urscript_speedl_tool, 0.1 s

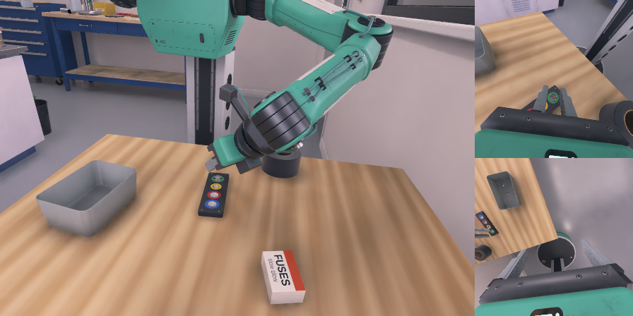R -368 27 656, 0 100 0, -96 0 30, 110. L -22 302 535, -47 69 55, 76 1 64, 24. Camera 353, 3 47 88, 100 -6 0

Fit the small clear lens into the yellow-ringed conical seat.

speedl(in_tool([0.000, 0.000, 0.000, 0.00, 0.00, 0.00]), a=5) # right
rq_move(0) # right
speedl(in_tool([0.062, -0.086, -0.052, -0.75, -0.23, 0.72]), a=5) # left
rq_move(198) # left
